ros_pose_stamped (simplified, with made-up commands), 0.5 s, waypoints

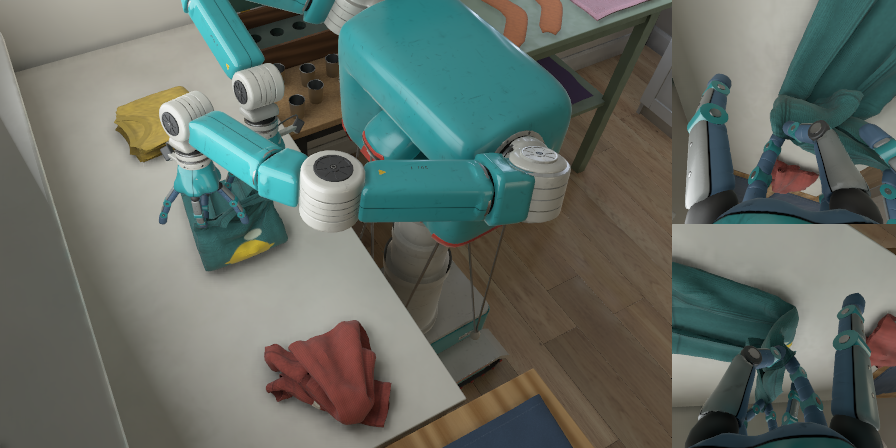R 360 -68 914, 12 22 -97, 49 84 25, 0, tips 0 -6 122, 81 0 120, 0 7 123, -75 0 122. L 491 -67 907, 12 21 -97, -48 -84 -24, 0, tips 0 8 122, 75 0 122, 0 -5 125, -76 0 122. Base. Camera 637 661 1799, -31 -53 -79, -86 50 1
right_pose: {position: {x: 0.3599, y: -0.0684, z: 0.9136}, orientation: {x: 0.258, y: 0.958, z: 0.121, w: 0.031}}
right_gripper: {position: 0.0004}
right_thumb: {thumb_x: 0.0000, thumb_y: -0.0064, thumb_z: 0.1221}
right_index: {index_x: 0.0808, index_y: 0.0000, index_z: 0.1201}
right_middle: {middle_x: 0.0000, middle_y: 0.0074, middle_z: 0.1231}
right_ring: {ring_x: -0.0748, ring_y: 0.0000, ring_z: 0.1216}
left_pose: {position: {x: 0.4908, y: -0.0670, z: 0.9072}, orientation: {x: -0.960, y: 0.253, z: -0.033, w: 0.118}}
left_gripper: {position: 0.0000}
left_thumb: {thumb_x: 0.0000, thumb_y: 0.0078, thumb_z: 0.1218}
left_index: {index_x: 0.0750, index_y: 0.0000, index_z: 0.1222}
left_middle: {middle_x: 0.0000, middle_y: -0.0051, middle_z: 0.1252}
left_ring: {ring_x: -0.0758, ring_y: 0.0000, ring_z: 0.1219}
base: {forward: 0.0000, left: 0.0000, turn_left: 0.000}

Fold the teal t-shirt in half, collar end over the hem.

right_pose: {position: {x: 0.3633, y: -0.0580, z: 0.9140}, orientation: {x: 0.239, y: 0.963, z: 0.120, w: 0.032}}
right_gripper: {position: 0.0001}
right_thumb: {thumb_x: 0.0000, thumb_y: 0.0156, thumb_z: 0.1056}
right_index: {index_x: 0.0853, index_y: 0.0000, index_z: 0.1170}
right_middle: {middle_x: 0.0000, middle_y: -0.0253, middle_z: 0.0945}
right_ring: {ring_x: -0.0755, ring_y: 0.0000, ring_z: 0.1217}
left_pose: {position: {x: 0.4934, y: -0.0515, z: 0.9077}, orientation: {x: -0.964, y: 0.235, z: -0.031, w: 0.121}}
left_thumb: {thumb_x: 0.0000, thumb_y: -0.0143, thumb_z: 0.1055}
left_index: {index_x: 0.0749, index_y: 0.0000, index_z: 0.1223}
left_middle: {middle_x: 0.0000, middle_y: 0.0316, middle_z: 0.0918}
left_ring: {ring_x: -0.0765, ring_y: 0.0000, ring_z: 0.1216}
base: {forward: -0.0015, left: 0.0029, turn_left: -0.046}
